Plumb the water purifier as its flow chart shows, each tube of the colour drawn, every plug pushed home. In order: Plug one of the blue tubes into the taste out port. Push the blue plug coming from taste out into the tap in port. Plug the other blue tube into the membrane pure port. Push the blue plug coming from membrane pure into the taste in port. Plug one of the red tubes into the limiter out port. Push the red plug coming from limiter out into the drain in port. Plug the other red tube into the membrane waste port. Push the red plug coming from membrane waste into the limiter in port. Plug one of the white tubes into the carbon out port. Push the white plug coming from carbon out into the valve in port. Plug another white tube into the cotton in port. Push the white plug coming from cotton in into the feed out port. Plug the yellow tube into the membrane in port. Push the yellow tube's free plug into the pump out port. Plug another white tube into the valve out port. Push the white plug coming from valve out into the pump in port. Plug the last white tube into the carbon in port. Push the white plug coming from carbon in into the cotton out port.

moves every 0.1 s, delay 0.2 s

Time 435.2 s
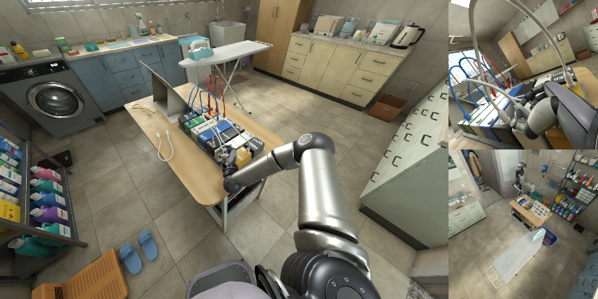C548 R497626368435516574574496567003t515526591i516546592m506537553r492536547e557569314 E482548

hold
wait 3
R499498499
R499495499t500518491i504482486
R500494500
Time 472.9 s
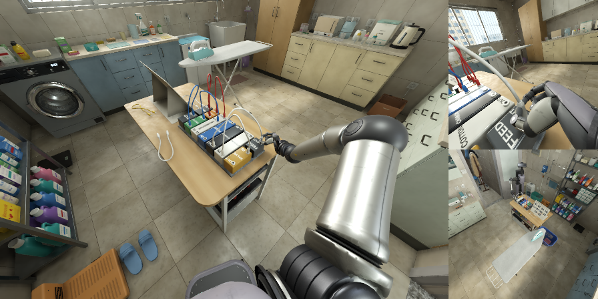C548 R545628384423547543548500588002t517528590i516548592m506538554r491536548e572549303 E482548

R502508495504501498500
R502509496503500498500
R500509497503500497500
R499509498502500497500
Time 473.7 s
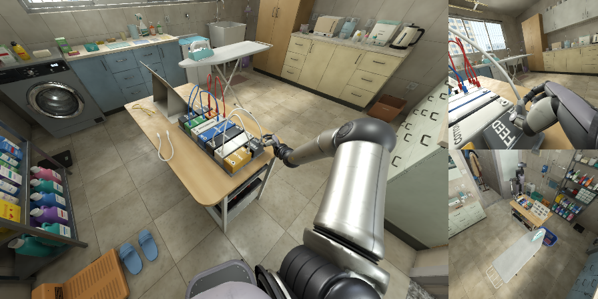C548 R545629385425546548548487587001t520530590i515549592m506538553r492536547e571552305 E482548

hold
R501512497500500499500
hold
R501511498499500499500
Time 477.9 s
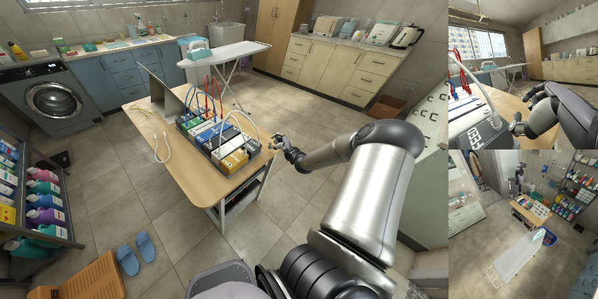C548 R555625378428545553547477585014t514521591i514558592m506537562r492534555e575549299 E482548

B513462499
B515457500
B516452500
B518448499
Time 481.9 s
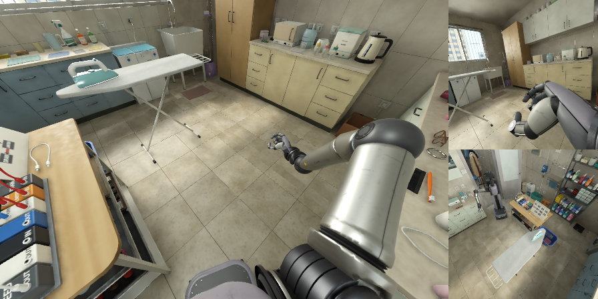C548 R554625378428545553547477585014t514521591i514558592m506537562r492534555e576549300 E482548

B522486497
B526483497
B531480496
B535478495
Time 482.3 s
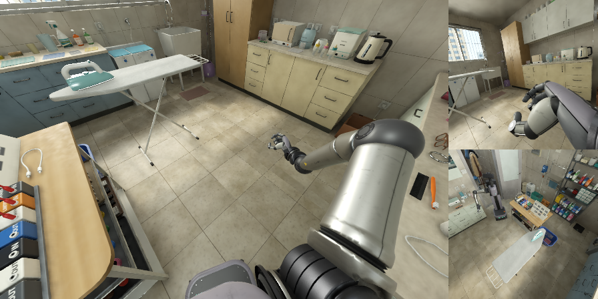C548 R555625378428545552547477585014t514521591i514558592m506537562r492534555e576549298 E482548

B539476494
B543473494
B546470494
B549468494
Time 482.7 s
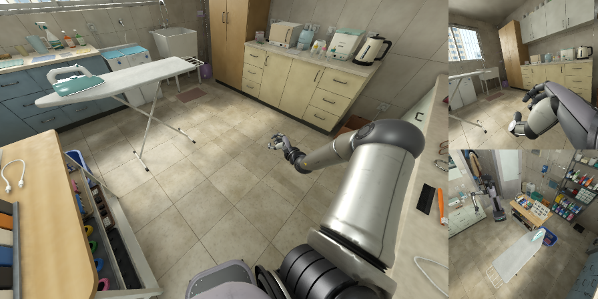C548 R555625378428545553547477585014t514521591i514558592m506537562r492534555e575549297 E482548

B553467493
B556465492
B558463492
B560462492
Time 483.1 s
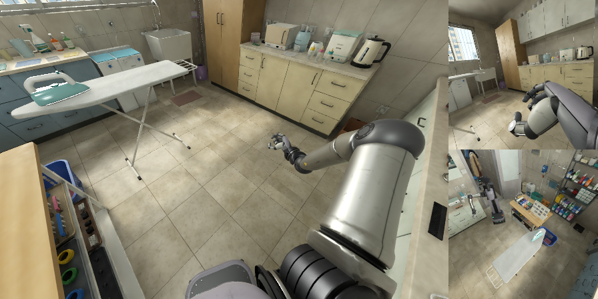C548 R554625378428545553547477585014t514521591i514558592m506537562r492534555e575549297 E482548

B562461492
B564460491
B565459491
B566458491
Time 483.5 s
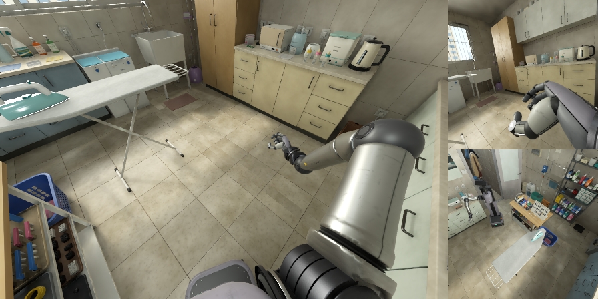C548 R555625378428545552547477585014t514521591i514558592m506537562r492534555e575549296 E482548

B566457491
B567457491
B567458491
R499499499 B567458491
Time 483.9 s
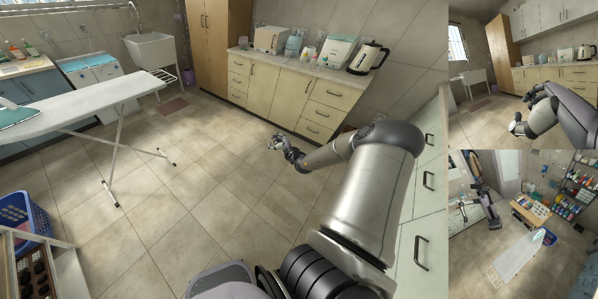C548 R555625378428545552547477585014t514521591i514558592m506537562r492534555e575549296 E482548

B566458491
B564459492
B563460492
B562461492
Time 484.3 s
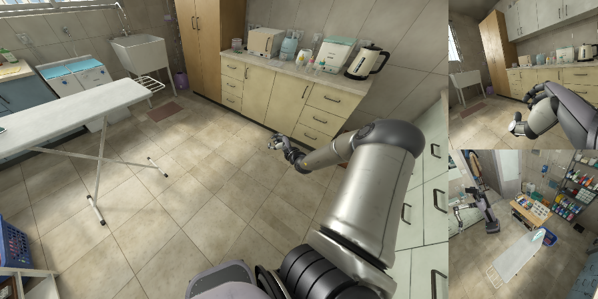C548 R555625378428545552547477585014t514521591i514558592m506537562r492534555e575549296 E482548

B560462492
B557464492
B554465492
B552467493
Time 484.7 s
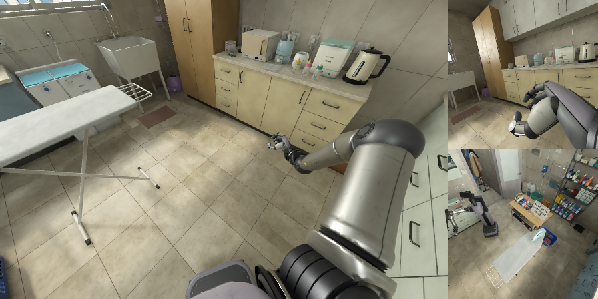C548 R554625378428545552547477585014t514521591i514558592m506537562r492534555e575548296 E482548

B549469493
B546472494
B542474494
B538476495
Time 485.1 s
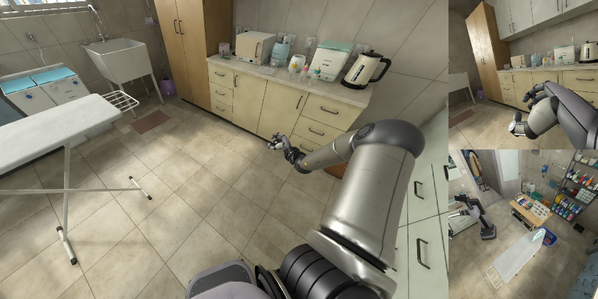C548 R554625378428545552547477585014t514521591i514558592m506537562r492534555e575548297 E482548

B534478495
B529481496
B525484497
B521487498
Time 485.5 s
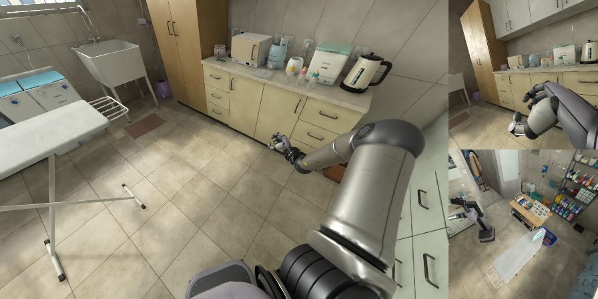C548 R554625378428545552547477585014t514521591i514558592m506537562r492534555e575548297 E482548

B517490498
B512493498
B507495499
hold
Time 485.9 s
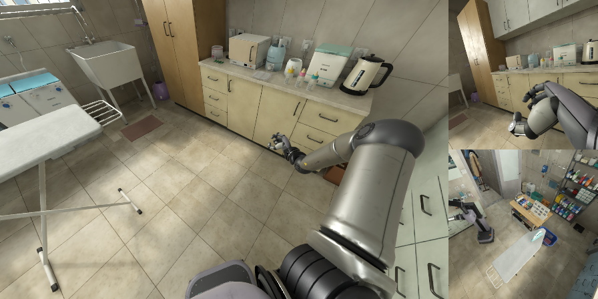C548 R554625378428545552547477585014t514521591i514558592m506537562r492534555e576548298 E482548

hold
hold
hold
hold
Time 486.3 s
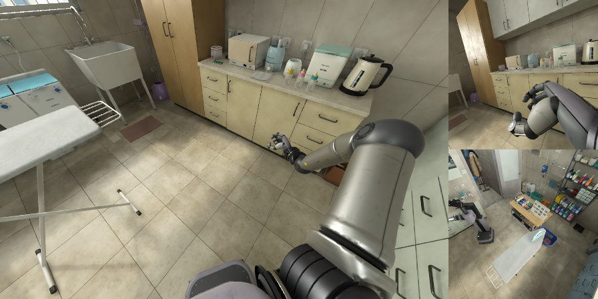C548 R554625378428545552547477585014t514521591i514558592m506537562r492534555e576548300 E482548

hold
R497499499
R491499500499498500500
R480500501497496500500e498499501
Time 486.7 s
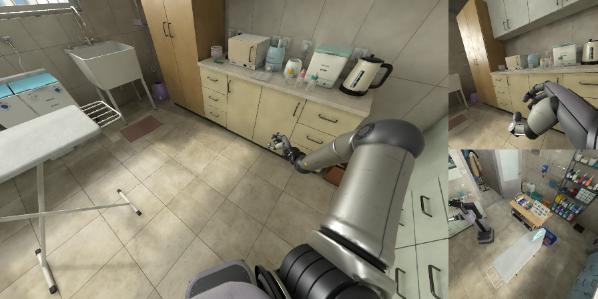C548 R554625378428545552547477585014t514521591i514558592m506537562r492534555e576549299 E482548

R467501502494493500500e498499501
R452501501491490499500e496498502
R439499499489486498500e494497503
R426496495488482496500e492495503
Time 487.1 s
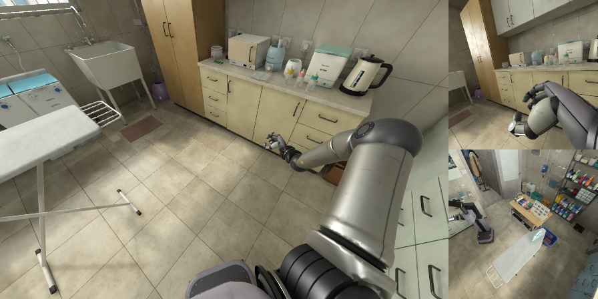C548 R547625379425547547543481588014t514521591i514558592m506537562r492534555e575548300 E482548

R416492489488479494500e491495504
R409488481488476492500e490494504
R406482473488473489500e490493503
R407476465490470485500e489492503
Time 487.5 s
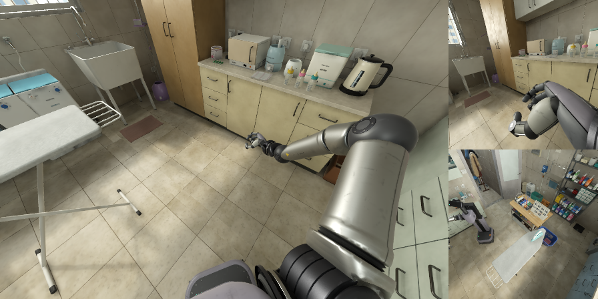C548 R522625376420555523523492597014t514521591i514558592m506537562r492534555e573547301 E482548

R411470457493468482500e489492502
R419465450496467479500e489491502
R429461445500468476500e490492501
R441456443504469474500e492492500
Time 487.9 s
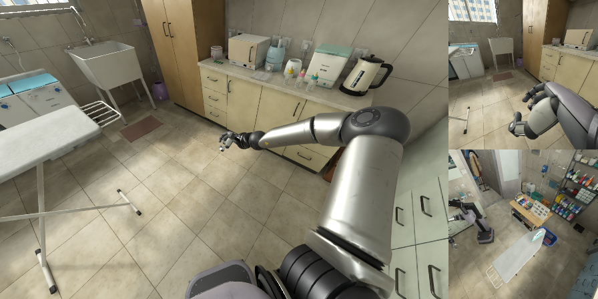C548 R491618363429570489488503599014t514521591i514558592m506537562r492534555e568544302 E482548

R454453444509471473500e491492500
R467450449513474473500e491492500
R478449453516478473500e490491499
R487448459518482474500e490491499
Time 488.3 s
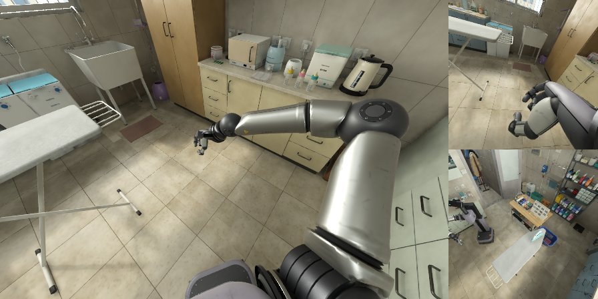C548 R473604344461588474455507589014t514521591i514558592m506537562r492534555e565540302 E482548

R495448464519486476500e490491499
R501449469520489479500e492492499
R505451474519492481500e493493498
R508455477518494484500e494493498
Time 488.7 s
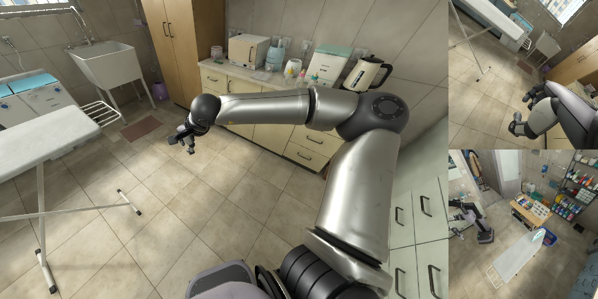C548 R470586331493599489439505579014t514521591i514558592m506537562r492534555e561537302 E482548

R509460481516497487500e494494498
R509466484514498490500e496495498
R508473488511499492500e496496499
R506480491508500495500e497497499
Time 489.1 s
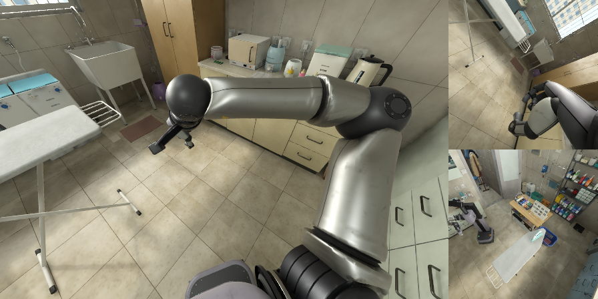C548 R473571324511599510434499575014t514521591i514558592m506537562r492534555e559535301 E482548

R503488495e498499500
R500495497502500499500
hold
hold
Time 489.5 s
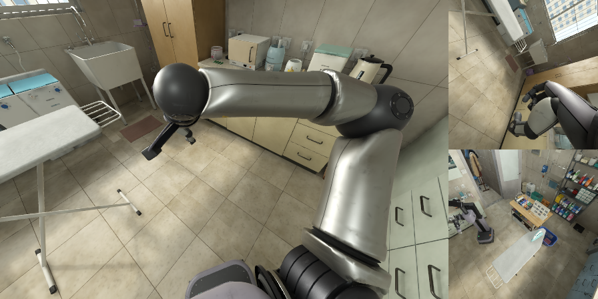C548 R475565322517597519434496575014t514521591i514558592m506537562r492534555e559534301 E482548

hold
hold
hold
R499500499
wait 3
B504498501
B509496502
B515494503
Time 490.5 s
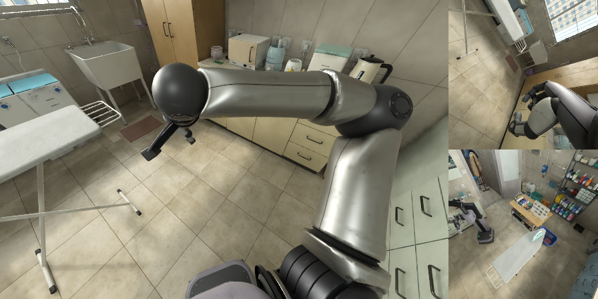C548 R475565322517597520434496575014t514521591i514558592m506537562r492534555e558534301 E482548

B520493505
B525491506
B530488507
B535486508
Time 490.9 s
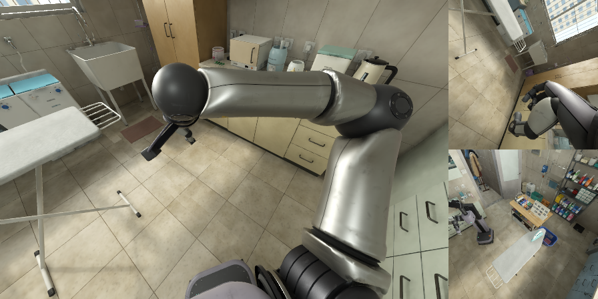C548 R475565322517597520434496575014t514521591i514558592m506537562r492534555e558534300 E482548

B540485510
B544483511
B548482511
B553480512
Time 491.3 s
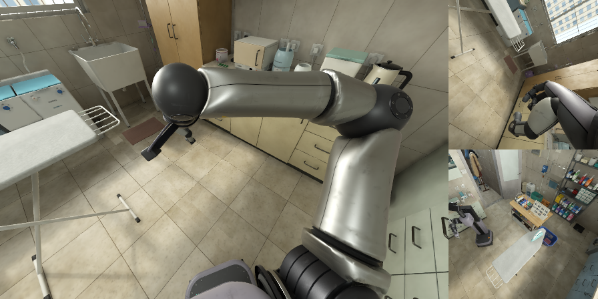C548 R475565322517597520434496575014t514521591i514558592m506537562r492534555e558534299 E482548

B557479513
B560477514
B562476515
B565475516
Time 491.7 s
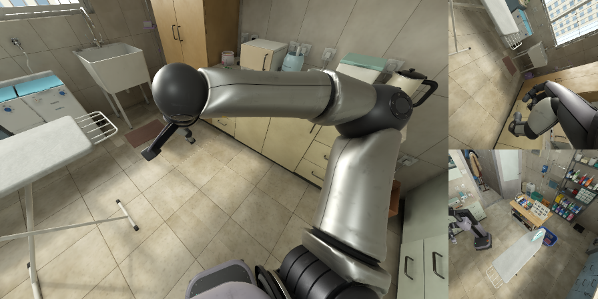C548 R475565322517597520434496575014t514521591i514558592m506537562r492534555e559534298 E482548

B568475516
B570474516
B572473517
R499500500 B573472517
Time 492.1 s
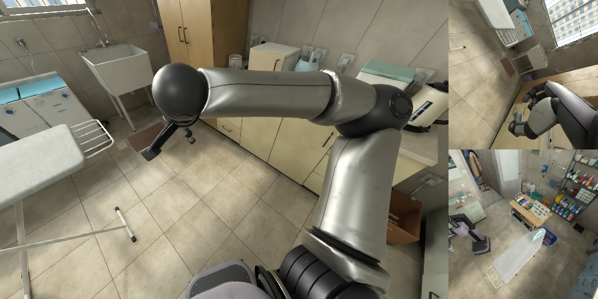C548 R475565322517597520434496575014t514521591i514558592m506537562r492534555e558534297 E482548

B574472517
B574472517
B574473518
B573473518
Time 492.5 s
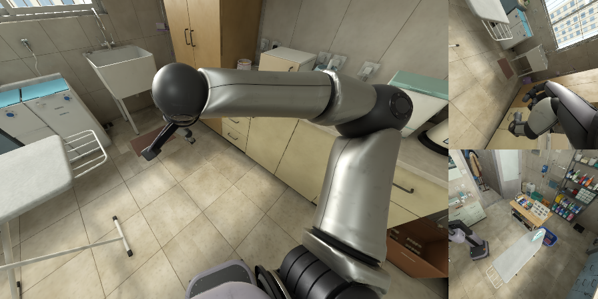C548 R475565322517597520434496575014t514521591i514558592m506537562r492534555e558534297 E482548

B573473517
B571473516
B570474516
B568475516
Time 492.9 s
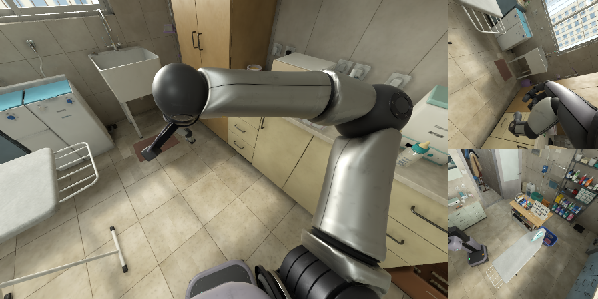C548 R475565322517597520434496575014t514521591i514558592m506537562r492534555e559534297 E482548

B565475516
B562476515
B559478514
B556479513
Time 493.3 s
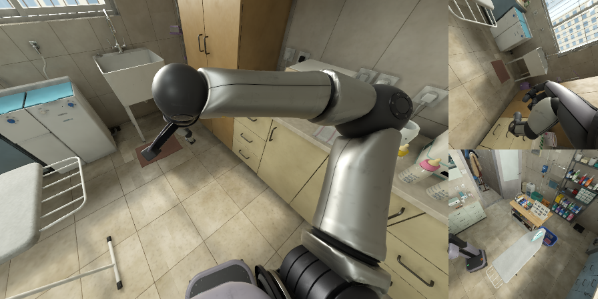C548 R475565321517597519434497575014t514521591i514558592m506537562r492534555e559534297 E482548

B552480512
B548481511
B544484510
B539485510
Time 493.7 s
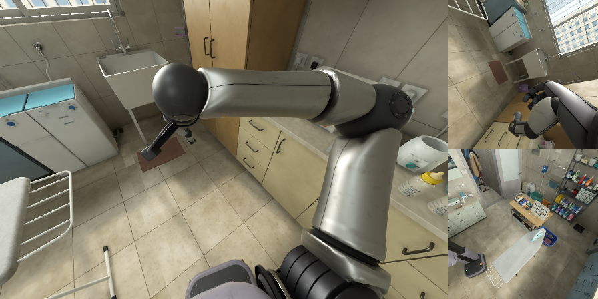C548 R475565321517597519434497575014t514521591i514558592m506537562r492534555e559534298 E482548

B534487508
B529489507
B524491506
B519493505
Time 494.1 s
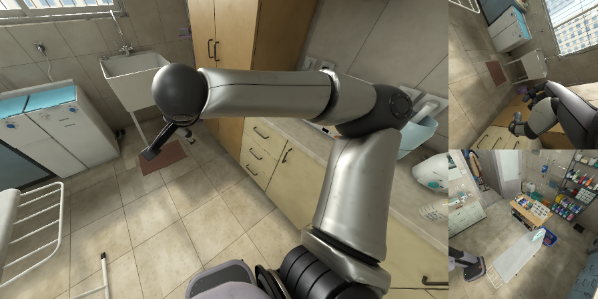C548 R475565321517597519434497575014t514521591i514558592m506537562r492534555e558534299 E482548

B514494503
B508497501
B504498501
B504499503
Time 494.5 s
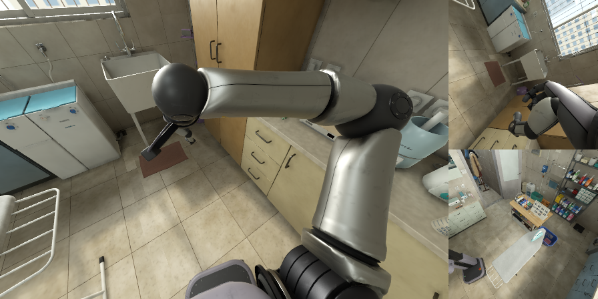C548 R475565321517597519434497575014t514521591i514558592m506537562r492534555e558534300 E482548

B509498507
B517497511
B524496515
B530494519
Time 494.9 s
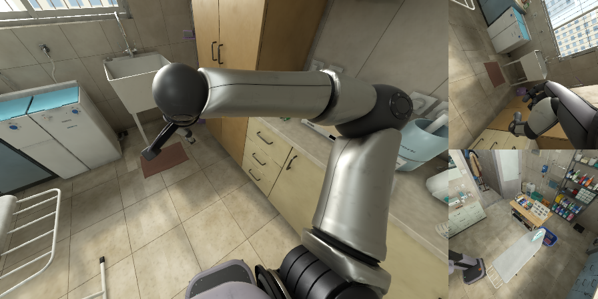C548 R475565322517597520434496575014t514521591i514558592m506537562r492534555e559534301 E482548

B536493523
B542492527
B548492530
B553491534
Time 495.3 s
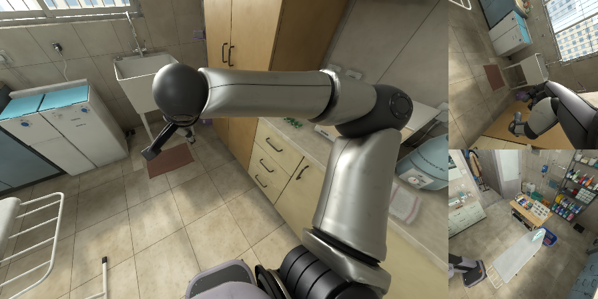C548 R475565322517597520434496575014t514521591i514558592m506537562r492534555e559534299 E482548

B558490537
B562490540
B566489542
B569489544
